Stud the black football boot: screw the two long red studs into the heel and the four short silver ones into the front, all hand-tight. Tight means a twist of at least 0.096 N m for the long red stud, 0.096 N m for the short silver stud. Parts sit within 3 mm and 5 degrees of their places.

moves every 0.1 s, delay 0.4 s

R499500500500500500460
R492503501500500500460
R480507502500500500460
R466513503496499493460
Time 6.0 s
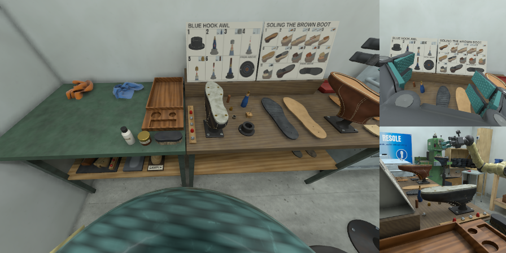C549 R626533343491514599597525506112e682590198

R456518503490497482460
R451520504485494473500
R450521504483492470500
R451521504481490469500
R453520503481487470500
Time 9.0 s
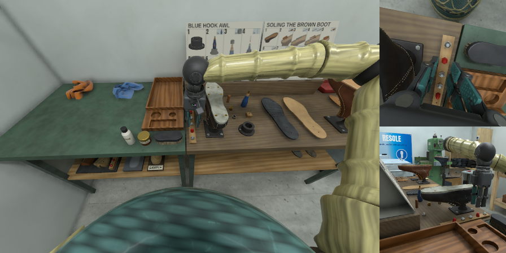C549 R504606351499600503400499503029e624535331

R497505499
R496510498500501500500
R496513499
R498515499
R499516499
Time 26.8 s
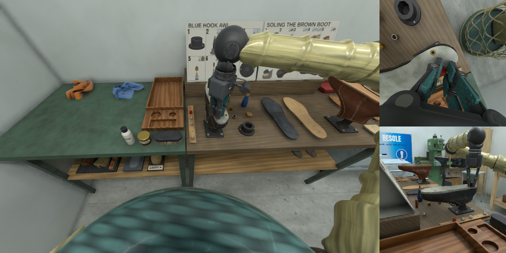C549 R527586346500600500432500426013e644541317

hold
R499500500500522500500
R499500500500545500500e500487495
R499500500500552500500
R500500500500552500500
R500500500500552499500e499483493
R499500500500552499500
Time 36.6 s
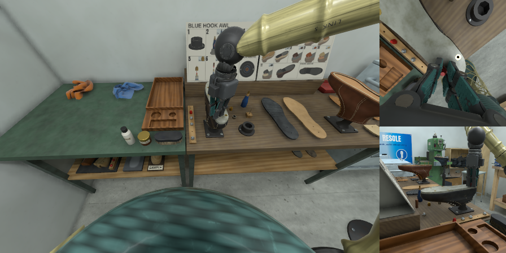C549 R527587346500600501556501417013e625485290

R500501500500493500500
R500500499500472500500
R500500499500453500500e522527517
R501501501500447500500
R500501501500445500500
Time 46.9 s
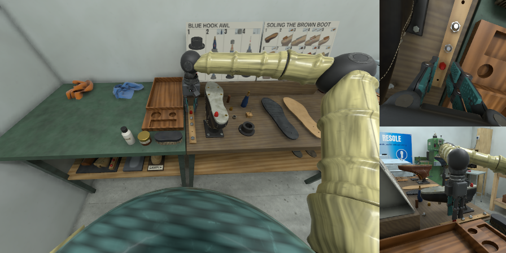C549 R502612384500600500400500496029e614547341

R500504500
hold
R500500500
R500500500500500500471
hold
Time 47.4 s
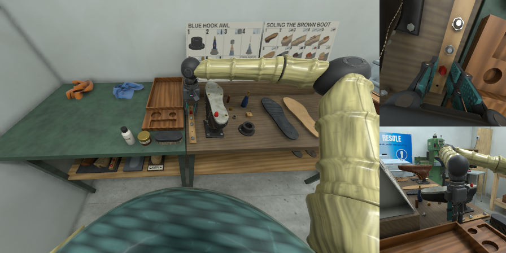C549 R502619384500600500400500497029e614549341

hold
hold
hold
hold
R500489500500498500500
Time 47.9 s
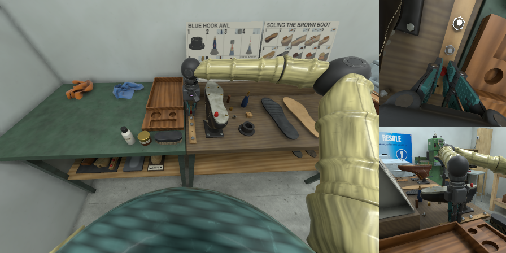C549 R502619384500600500400500497013e614549341

R500476500500496500500
R499461500500493500500
R500452499500490500500e500482495
R506449493500489500500
R514452486499488500500
R523460476499487500500
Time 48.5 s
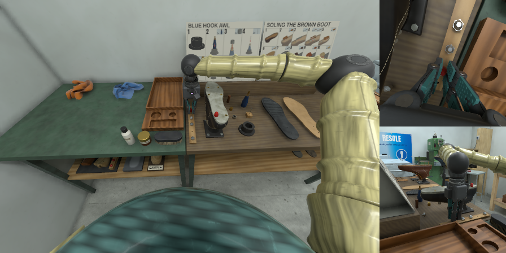C549 R502614384500600500400500494013e614547341

R530469469500486499500
R535478464500486499500
R537482462499486500500
R537484462498487500500e538503471
R537484463499487499500e536504471
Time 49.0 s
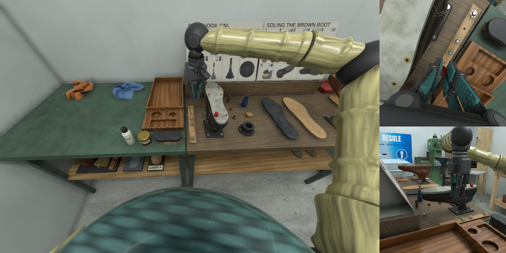C549 R508588378499600500404500472013e620537334

R536489464499487499500
R533494466499487499500
R523504475498488499500
R513511486498490500500
R506510495499494500500
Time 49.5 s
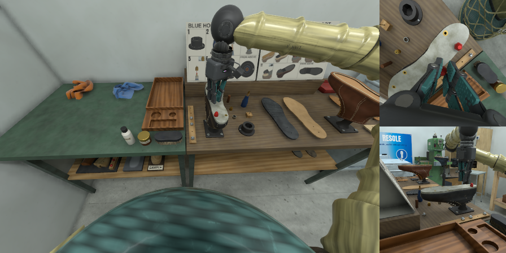C549 R527578358499600501414500449013e641536318

R502504498
hold
hold
R499507499
R498513498
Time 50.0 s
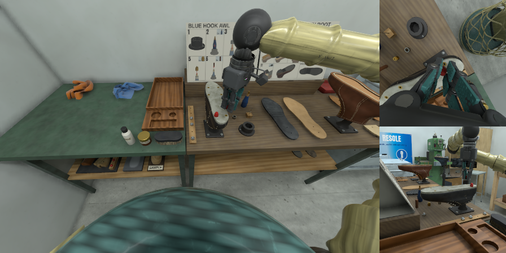C549 R539579347500600500426500433013e652540309

R498513498
R498510499
R499507499
R499505499
R500503500
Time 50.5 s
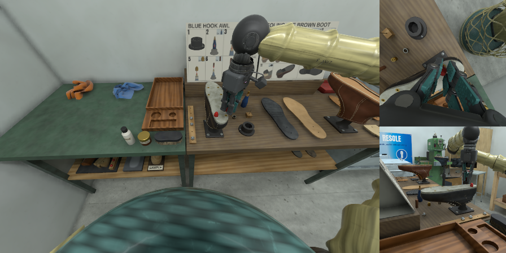C549 R539581347500600500426500433013e652541309

R500502500500504500500
R500501500500522500500e499497499
R500500499500542499500
R500500499500551499500
R500500499500552500500e498486494
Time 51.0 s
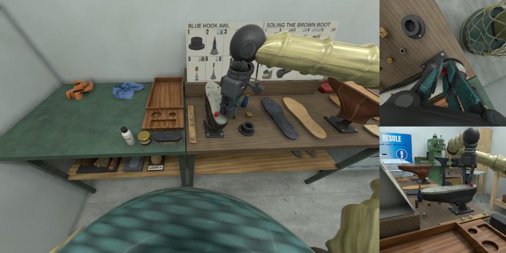C549 R538586346500600500426500433013e652543309

R500500499500552500500
R500500499500552499500
R500500499500552499500e498486495
R500500499500552500500
R500500499500553500500
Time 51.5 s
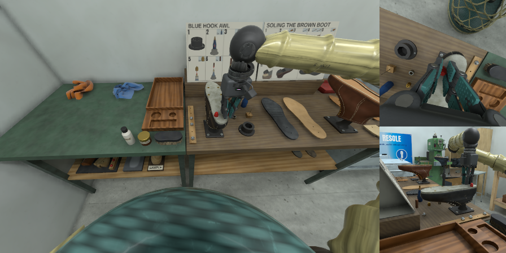C549 R538586347500600500400500499013e652537307

R500500499500553500500
R500500499500552500500e497486494
R500500499500552500500
R500500499500552500500
R500500499500552499500
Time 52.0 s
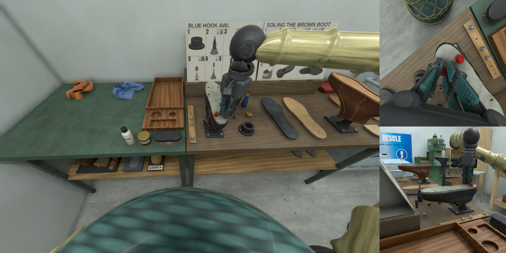C549 R538586347500600501445499584013e651529303

R500500499499552500500
R500500499500553500500e495483492
R500500499500553499500
R500500499499552499500
R500500499500552499500e492481492
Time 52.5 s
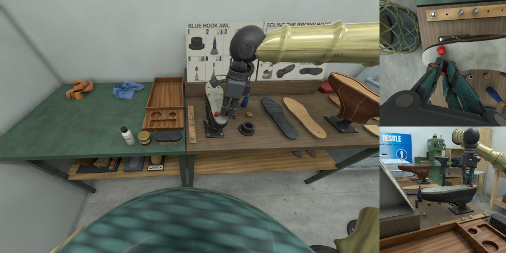C549 R538586347500600501540499592013e649519299

R500500499500552499500
R500500499499553500500
R500500499499554499500
R500500499500554499500e487476490
R500500499500555499500
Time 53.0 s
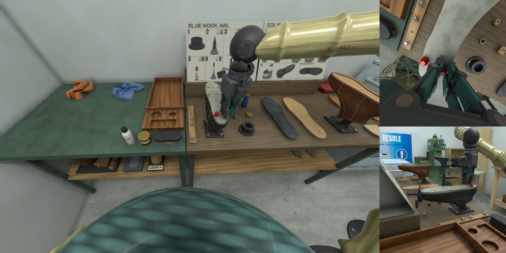C549 R538586347500600501599500516013e646509295

R500500499499553499500
R500500499500543499500
R500500499500531499500
R500499499499517500500e495494497
hold
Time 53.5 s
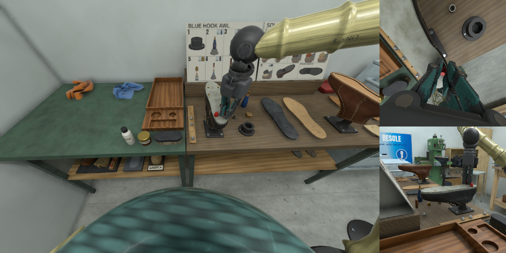C549 R538587347499600500565501424013e639497289

hold
hold
R500499499500500499514
R500499499500500499509
hold
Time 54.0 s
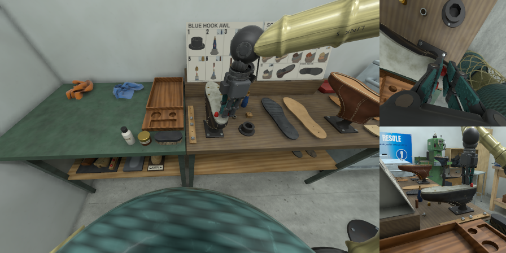C549 R538586347499600500521500402013e635490285

hold
hold
hold
R499498500500487500500
R499495501500465500500
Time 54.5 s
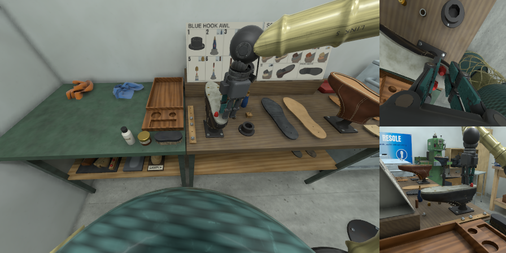C549 R538586346500600501521500402022e635490285

R500495501499450500500
R500497500499446500500e517527512
R500498500500445501500
R500499500500445501500
R500500499500446500500
R499501499500447500500e509522512
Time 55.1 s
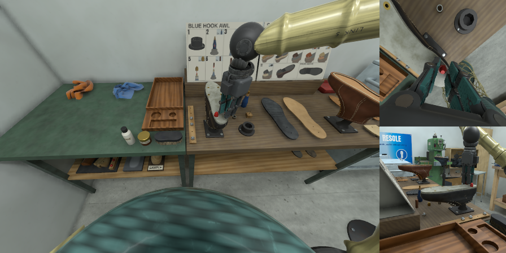C549 R538585347500600500553500415022e638495288

R499500500500448500500
R500500500500448500500
R499500500500448500500e507521510
R499500500499448500500
R500501500499448500500
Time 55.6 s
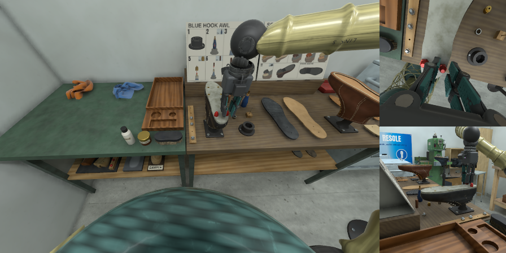C549 R538584346500600500599500513022e646508294

R500501500500448500500
R499500500500448500500e505519509
R499500500500448500500
R500501500499448500500
R500500500499448500500
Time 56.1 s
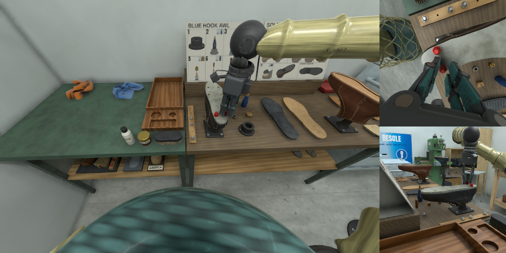C549 R538584346500600500543500590022e649519299

R499499500500448500500e503518508
R499500500500448500500
R500501500500448500500
R500501500500448500500
R500501499500448500500e501518507
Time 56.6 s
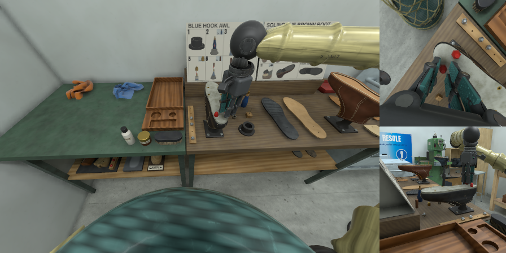C549 R538584347500600500448500585022e651528304

R499504500499448500500
R500506500499448500500
R499505500500454500500
R500502500500464500478
R500501500500478500500
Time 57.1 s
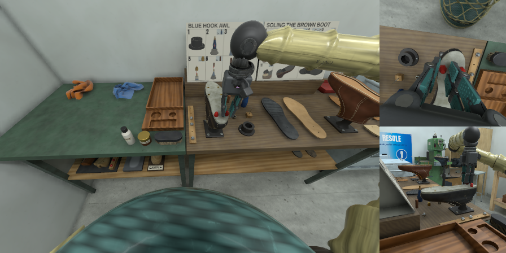C549 R538584346500600501400500502022e652537307

R499500500500491500500e501505502
hold
hold
hold
R500500500500522500500
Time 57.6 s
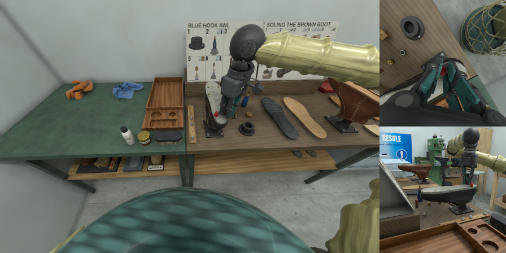C549 R538586347500600500425500434013e652543310

R500500500500544500500
R500500500500552500500e500487494
R500500500500553500500
R500500500500552499500
R500500500500552499500e499486495
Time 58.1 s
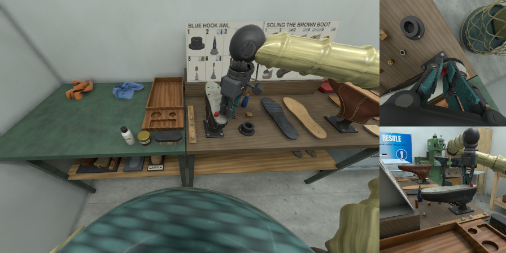C549 R538586347500600500418500443013e652543310

R500500500500552500500
R500500500500552500500
R500500500500552499500e498485494
R500500500500552499500
R500500500500553500500
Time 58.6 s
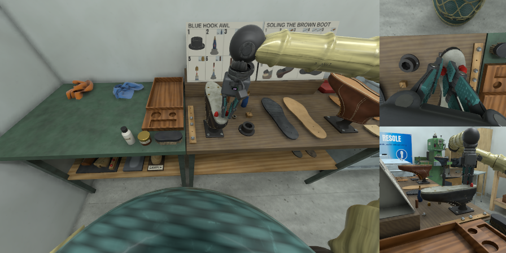C549 R538586347500600500407500538013e652535306

R500500500500552499500e497484494
R500500500500552499500
R500500500500552500500
R500500500500552499500e495483493
R500500500500552499500
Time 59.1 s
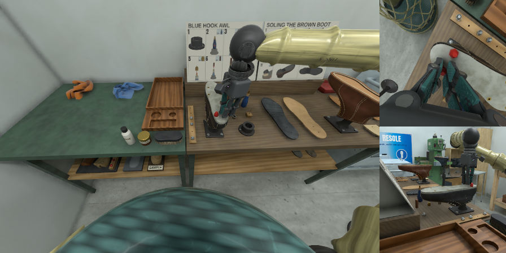C549 R538586347500600500481500598013e651526303

R500500500500552500500
R500500500500552499500e494482493
R500500500500552499500
R500500500500552500500
R500500499500553499500
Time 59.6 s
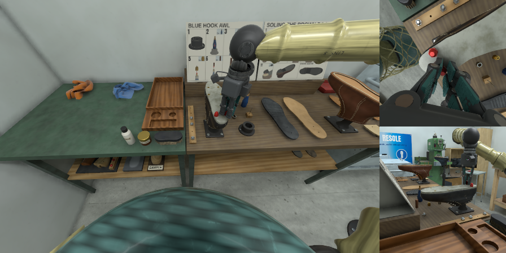C549 R538586347500600500572500569013e648517298

R500500500500554499500e490479491
R500500500500554499500
R500500500500554499500
R500500500500553499500
R500500500500544499500e488481491
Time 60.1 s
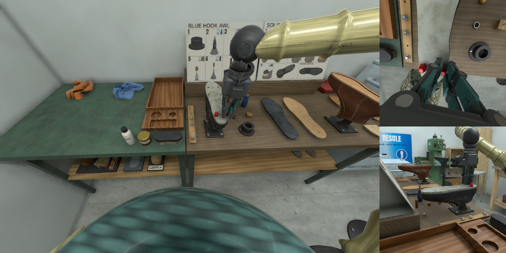C549 R538586347500600500597500477013e644506293

R500500500500532499515
R500500500499517500509
hold
hold
R499500500500496499500
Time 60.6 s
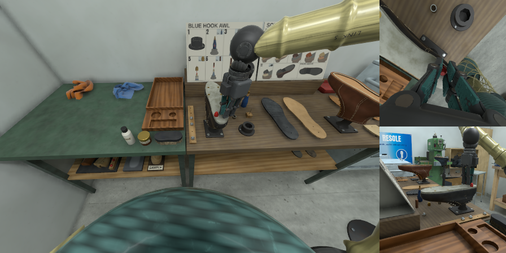C549 R538586347500600501535501407013e638495288

R499497499501477500500
R499494500500456500500
R501495500500447500500
R500497500500445500500e515525512
R499498500500445500500
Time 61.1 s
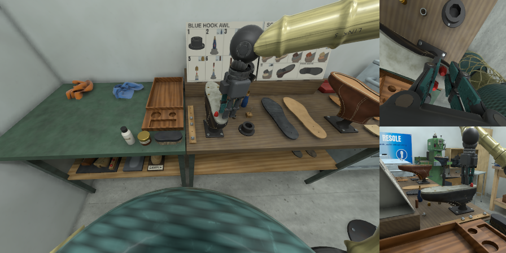C549 R538586347500600500523500403022e636493287

R500500500500445500500
R500501500500446500500
R499500500499448500500e509523511
R499500500499448500500
R500501500500448500500
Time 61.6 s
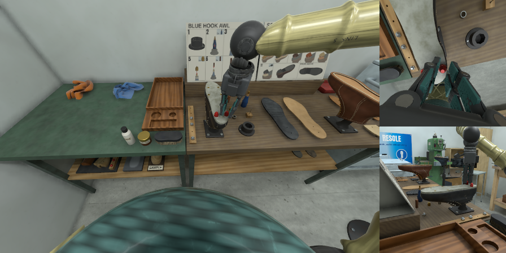C549 R538584347500600500593500462022e643504292

R500500499500448501500
R499500499500448500500e506520509
R499500501500448500500
R499501501499448500500
R500500500499448500500
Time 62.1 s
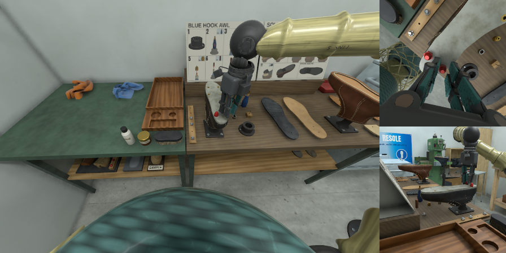C549 R538584347500600500581499559022e648515298

R500500500500448500500e504518508
R500500500500448500500
R500500500500448500500
R499500499500448500500
R499500499500448500500e501517508
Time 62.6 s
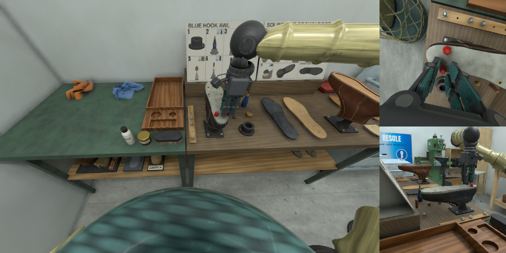C549 R538584347500600500495500600022e650525302

R500501500499448500500
R500502501499448500500
R499502500500448500500e500517508
R499504499500448500500
R500506500500450500500
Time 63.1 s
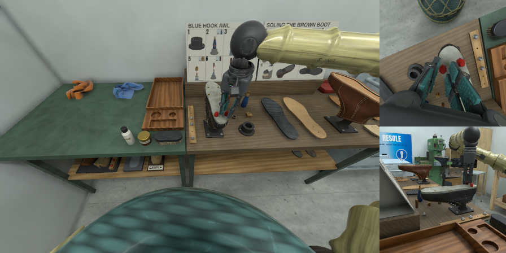C549 R538584346500600501419500558022e652534306

R500504500500459500500
R499502500500470500478
R499500500500484500500
hold
hold
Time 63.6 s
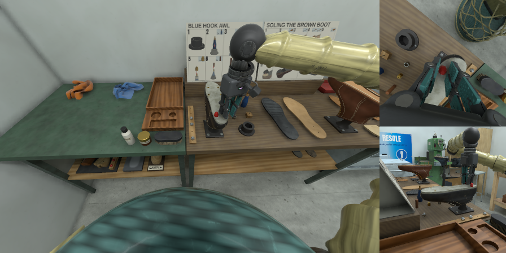C549 R538586346500600500407500464022e652543310

hold
hold
R500500500500522500500e500496498
R500500500500545500500
R500500500500552500500e500489495
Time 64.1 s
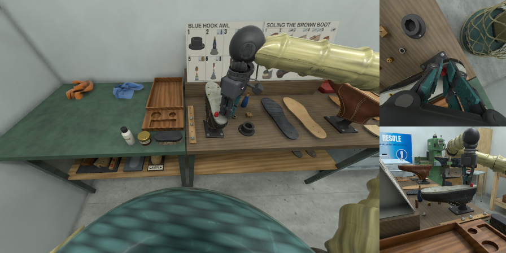C549 R538587347500600500427500432013e652545310

R500500500500552499500
R500500500500552500500
R500500500500552500500e498485494
R500500500500552499500
R500500500500552499500e498486495
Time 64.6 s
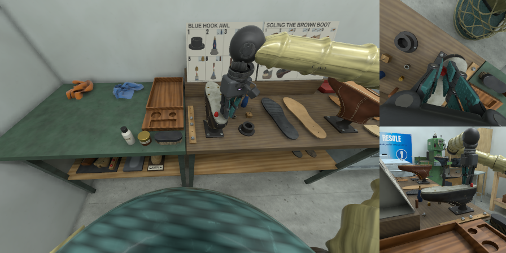C549 R538586347500600500402500479013e652542309

R500500500500552499500
R500500500500552500500
R500500500500552499500e497484494
R500500500500552499500
R500500500500553500500
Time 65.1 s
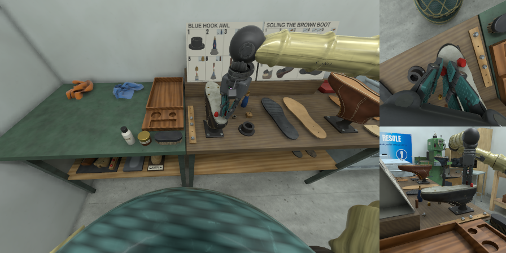C549 R538586347500600500429500570013e652534306

R500500500500553500500e497484493
R500500500500552499500
R500500500500552499500
R500500500500552499500e495484493
R500500500500552499500
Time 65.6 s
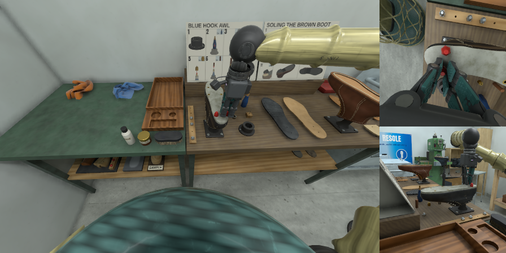C549 R538586347500600500511500599013e650524302

R500500500500552499500
R500500499500552499500e493480492
R500500500500552499500
R500500500500552499500
R499500500500552499500e490480491
